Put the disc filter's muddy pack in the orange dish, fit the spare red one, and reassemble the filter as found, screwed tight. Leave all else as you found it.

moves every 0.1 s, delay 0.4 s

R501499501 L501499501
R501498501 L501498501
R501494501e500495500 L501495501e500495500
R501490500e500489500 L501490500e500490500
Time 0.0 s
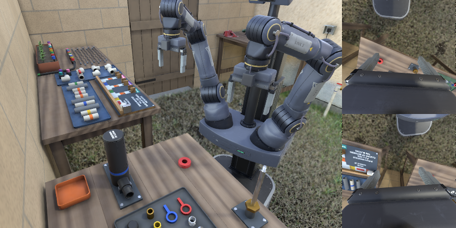C532 R503575467500600500575500434110e535550530 L562583397500600500575500434110e631550425

R501485500e500484500 L501485500e500484500
R501481501e500481500 L501480500e500481500
R501476501e499479499 L501476501e499479500
R501473501e500479497 L501473501e498479500
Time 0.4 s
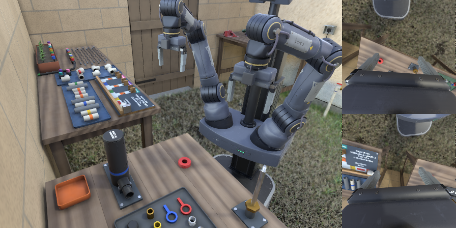C532 R503574467500600500575500434110e535549530 L562581397500600500575500434110e631549425

R501474500e500479498 L501474501e498479499
R501476500e501478499 L501476500e499479499
R501478501e500478500 L501478500e499479500
R501478501e500479500 L501479501e500479500
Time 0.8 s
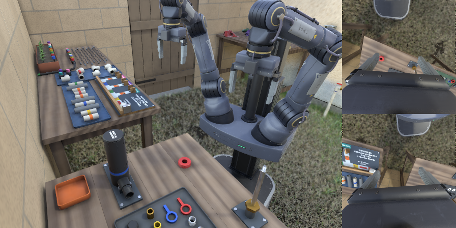C532 R503565467500600500575500433110e535541530 L563572397500600500575500434110e631541425

R501477501e499478500 L500478501e500478500
R501477500e499478500 L501477501e500478500
R501478501e500479500 L501477501e500479500
R501477501e500478500 L501477501e499478500
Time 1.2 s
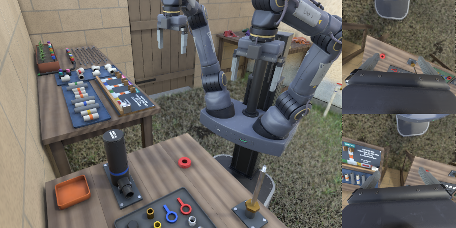C532 R503555467500600500575500434110e535532530 L563562397500600500575500434110e630532425

R501476501e500478500 L501477500e499478500
R500477500e500478500 L501478501e500478500
R501477500e499478500 L501477501e500478500
R501479501e499479500 L501478501e500478500
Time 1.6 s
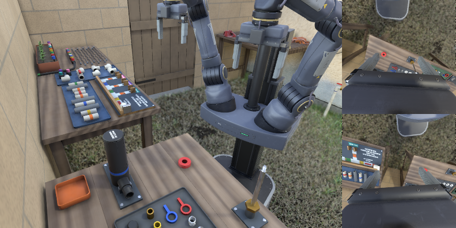C532 R503545467500600500575500434110e535522530 L562552397500600500575500434110e630522425

R501477501e500479500 L501477500e499479500
R501478501e499479500 L501479500e500479500
R501476500e500478500 L501477500e500478500
R501477501e500478500 L501477501e500478500
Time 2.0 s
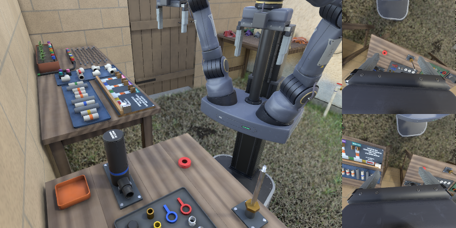C532 R503535467500600500575500434110e535512529 L562543397500600500575500434110e630512425

R502478501e500479500 L501477501e500478500
R501478501e499479500 L501478501e500478500
R501480500e499479501 L501481501e501478500
R501484500e500479502 L501485501e502479500
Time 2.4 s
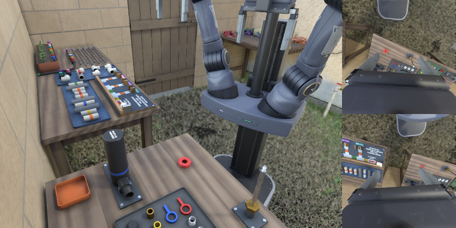C532 R503525467500600500575500434110e535503530 L562533397500600500575500434110e630503425

R501489501e501486502 L502489501e502485500
L502494501e500494500
hold
hold
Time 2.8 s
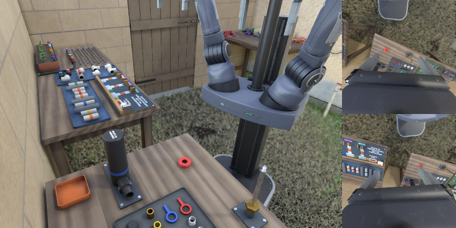C532 R503517467500600500575500434110e534493530 L562524397500600500575500434110e631493425

hold
hold
B504502496
B512508488
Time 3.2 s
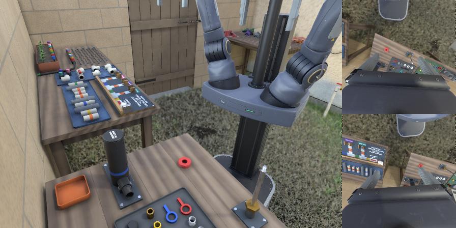C532 R503515467500600500575500434110e535489530 L562523397500600500575500434110e631489425

B524515478
B535522468
B543527460
B549530454
B554532449
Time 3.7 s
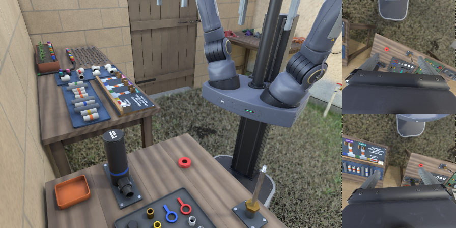C532 R502515467500600500574500432110e535489529 L561522396500600500574500432110e630489422

B555532448
B551531452
B546528457
B540524462
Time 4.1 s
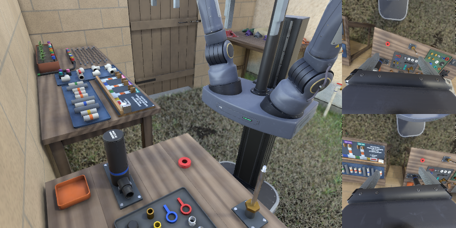C532 R495515458500600500566500425110e535489517 L546522382500600500566500425110e617489400

B530518471
B520513481
B509506491
hold
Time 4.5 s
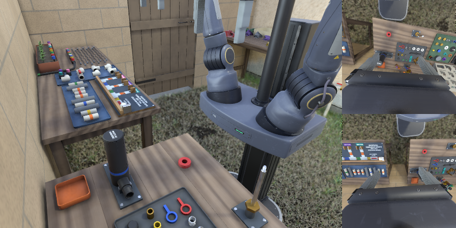C532 R485515449500600500554500416110e533489502 L523523366501600500554500416110e597489375

hold
hold
hold
hold
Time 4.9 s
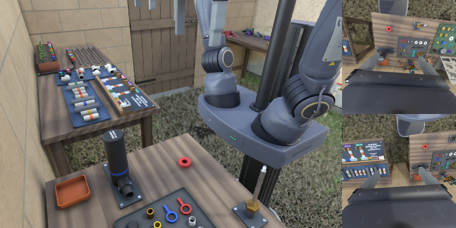C532 R480515446500600500548500412110e532489497 L513523361501600500548500412110e588489365

hold
hold
R501499501500513500500 L501499501500512500500
R501500500500527500500 L501500500500526500500
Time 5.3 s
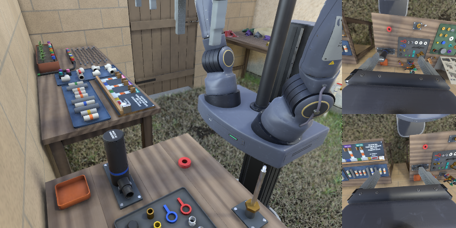C532 R480515447500600500549500413110e531489497 L513522362500600500548500413110e587489365

R501500500500539500500 L501500500500537500500
R502499500500548500500 L502499500500544500500
R502499500500552500500 L502499500500548500500
R501499500500552500500 L501499500500549500500
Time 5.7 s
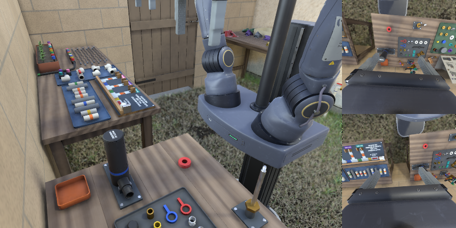C532 R480515447500600500542500409110e531489496 L513522362500600500542500409110e587489365

R501499500500552500500 L501500500500550500500
R501499501500551500500 L501500501500549500500
R502499501500546500500 L501499501500549500500
R501500500500538500460 L501499500500549500500
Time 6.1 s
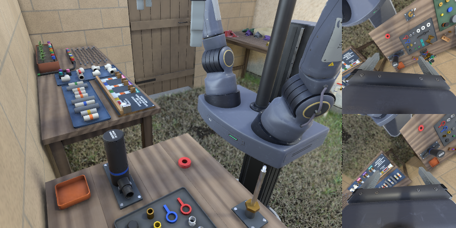C532 R480515447500600500477500403110e532489496 L513522361501600500482500402110e587490363

R499505498500524500460 L501500500500549500500
R496512497500512501460 L502500500500548500500
R491522494500509501500 L502499501500549500500
R487531491500512500460 L501499501500548500500
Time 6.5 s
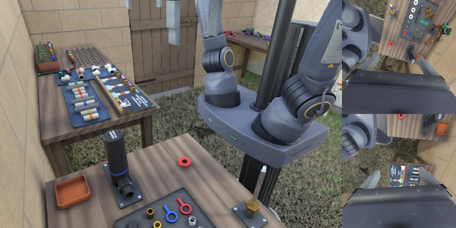C532 R480515447500600500418500443110e532489496 L513522362501600500421500439110e587491361

R483538489500515500460 L501500500500543500500
R481540488500516500471 L500501500500535500470
R483538489500515500500 L497504501500522500500
R485535489500514500500 L492510502501513500500
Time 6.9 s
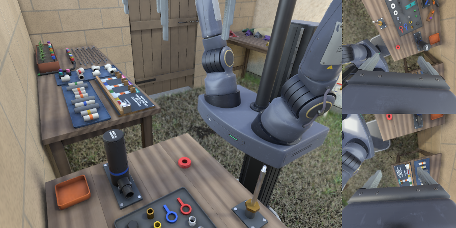C532 R478520446500600500405500467093e532489495 L514522361501600500400501507110e587491359

R489524492499510501500 L484520503501510500500
R493516495499506501500 L476529504500513501500
R497507499500503500500 L471535505500516501500
R501501500500501500500 L469536505500516501500
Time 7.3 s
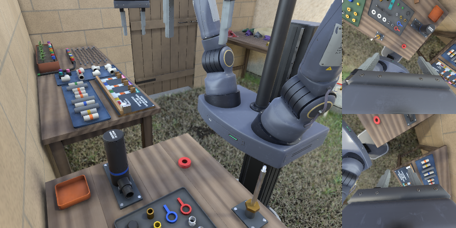C532 R470538441501600500401501490050e527490492 L513523361501600499417501556109e586492358

R502499500 L468538505500517500500
L468537506500517500500
L468537506500518501500
L469537505500517501500
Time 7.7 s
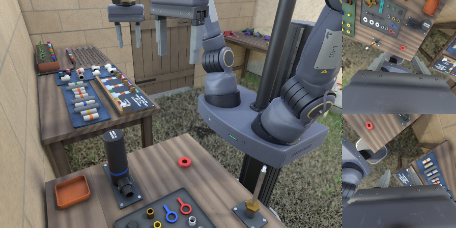C532 R466545438500600500400500501050e525490490 L503535363500600500429500571080e579495356

L469538505500517501500
L468538505500518501500
L468537505500517501500
L468537505500517501500
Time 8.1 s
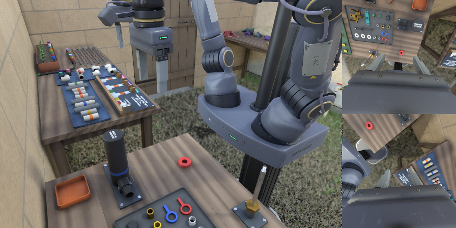C532 R466545438500600500400500501050e525490490 L488552365501600500450500587080e565502354

L470535505500516501500
L473532504500515501500
L481523503500511500500
L488514502500507500500
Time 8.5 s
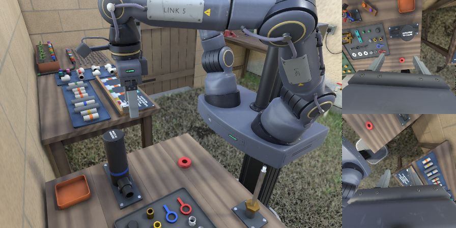C532 R466545438500600500400500501050e525490490 L474568368500600500474500597080e552511355

L495506501
hold
hold
hold
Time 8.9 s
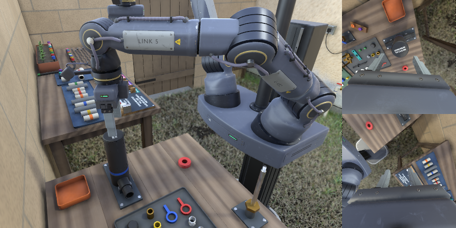C532 R466545438500600500400500501050e525490490 L462582370501600500496500600080e540522357

hold
hold
hold
hold
hold
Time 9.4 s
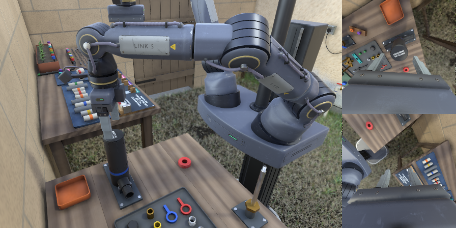C532 R466545438500600500400500501050e525490490 L461584370500600500498500600080e538524358

R502499500 L502499500
R503498500 L503498500
hold
R502499500
hold
L501501500
L500506500
L499513500499500501500
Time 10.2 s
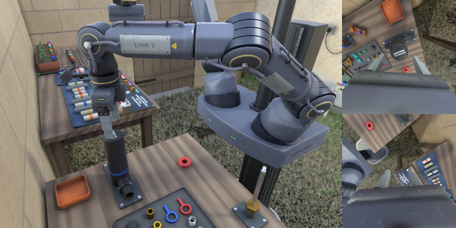C532 R466545438500600500400500501050e525490490 L461583370500600500498500600080e539523358

L499525500
L500535500
L500538499
L500534500
L501523500
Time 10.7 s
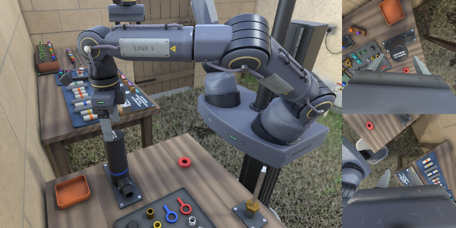C532 R466545438500600500400500501050e525490490 L460586370500600500498500600080e538524358

L502514500
L501505500
L501501500
hold
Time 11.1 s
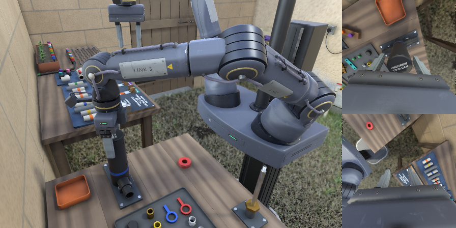C532 R466545438500600500400500501050e525490490 L460602370500600500498500600080e536529356

L501499500500500500460
L501499500500500500460
L501499500500500500460
hold
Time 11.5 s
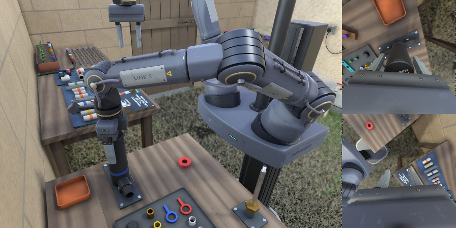C532 R466545438500600500400500501050e525490490 L460606370500600500498500600080e536530355

L502499500500500500460
L502499500500500500460
L502499499500500500490
L502499499500500500490
L502499499500500500490
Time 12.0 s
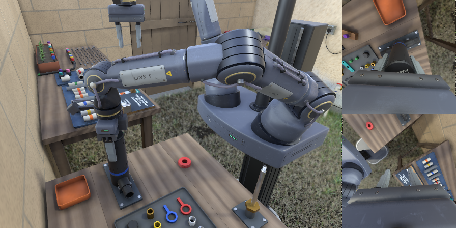C532 R466545438500600500400500501050e525490490 L460606370500600500498500600057e536530355

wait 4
L502499499500482500500
L502499500500463500500
L502499500500451500500
L501499501500446500500
L501499501501445500500
L501499501501445500500
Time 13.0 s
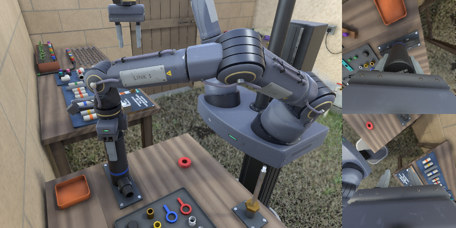C532 R466545438500600500400500501050e525490490 L460606370500600500489500599057e536530356

L501499501501444500500
L501499502501445500500e499498506
L501499502501446501500
L500499502501444501500
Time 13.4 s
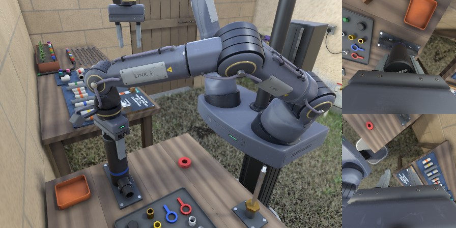C532 R466545438500600500400500501050e525490490 L460605370500600499423500564057e536527359

L500499502501445501500
L499499502501445501500
L499499502501445501500
L499499501500444501500
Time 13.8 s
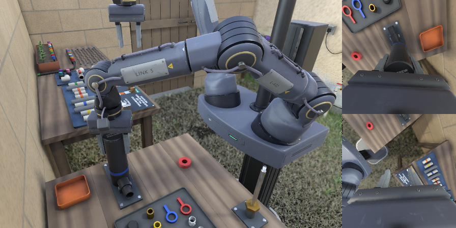C532 R466545438500600500400500501050e525490490 L460605370500600499401500487057e536525362

L499499501500445501500
L499499501500445501500
L498499501500445501500
L498499500500444501500
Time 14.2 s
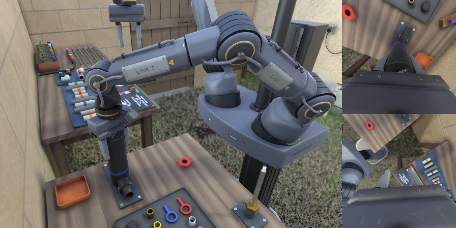C532 R466545438500600500400500501050e525490490 L461605370501600500443500418057e535523367

L498499500500444501500
L499499500500444501500
L499499499500445501500
L499499499500445501500
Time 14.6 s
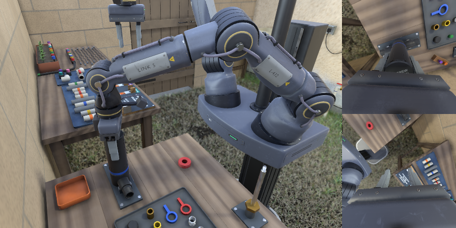C532 R466545438500600500400500501050e525490490 L461605370501600500521500402057e535522371

L499499499500444501500
L499499499500445500500
L500499499500445500500
L500499499500445500500
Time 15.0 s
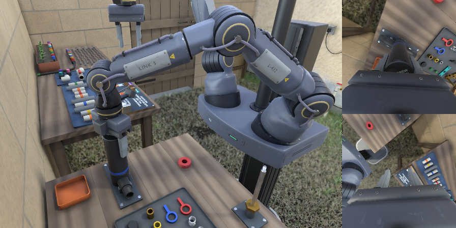C532 R466545438500600500400500501050e525490490 L460605370500600500586500448057e534521376

L500499499500444500500
L501499499500444500500
L501499499500444500500
L501499499500446500500
